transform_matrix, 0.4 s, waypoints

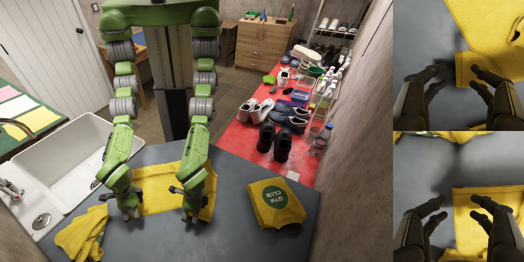R 664 -95 905, -1 0 -100, -98 -20 1, 46, tips 19 -31 147, 18 31 147, -18 31 147, -18 -31 146. L 677 138 907, 0 -1 -100, -94 35 0, 46, tips 19 31 147, 18 -31 147, -18 -31 146, -18 31 146. Base. Camera 980 177 1621, -72 -4 -69, -1 100 -5
right matrix: 0.202 -0.979 -0.010 0.664 -0.979 -0.202 -0.003 -0.095 0.001 0.011 -1.000 0.905; gripper: 0.046; thumb: 0.019 -0.031 0.147; index: 0.018 0.031 0.147; middle: -0.018 0.031 0.147; ring: -0.018 -0.031 0.146
left matrix: -0.348 -0.938 -0.004 0.677 -0.938 0.348 -0.006 0.138 0.007 0.001 -1.000 0.907; gripper: 0.046; thumb: 0.019 0.031 0.147; index: 0.018 -0.031 0.147; middle: -0.018 -0.031 0.146; ring: -0.018 0.031 0.146
base: 0.000 0.000 0.000

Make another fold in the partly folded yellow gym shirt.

right matrix: 0.210 -0.978 0.000 0.672 -0.978 -0.210 0.001 -0.090 -0.001 0.000 -1.000 0.904
left matrix: -0.346 -0.938 0.003 0.683 -0.938 0.346 -0.005 0.146 0.003 -0.005 -1.000 0.906; gripper: 0.045
